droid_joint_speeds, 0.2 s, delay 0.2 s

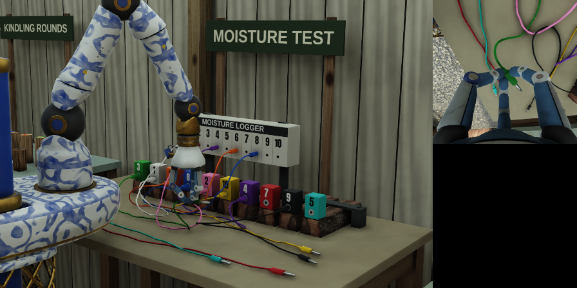R joints 52 21 18 134 -15 26 16, 321 -195 903, 0 -1 -100, 79 -62 1, 8, tips 0 -9 145, 14 10 146, -9 2 143. Torso joints 564. Base. Camera -921 -1345 1364, 75 64 -18, 65 -76 1

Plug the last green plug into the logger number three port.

[-0.27, -0.16, 0.36, -0.17, 0.12, 0.34, -0.23, 1.00, 0.000, 0.000, 0.000, 0.000, 0.000, 0.000, 0.000, 0.000, 0.000, 0.000, 0.000, 0.000, 0.00]
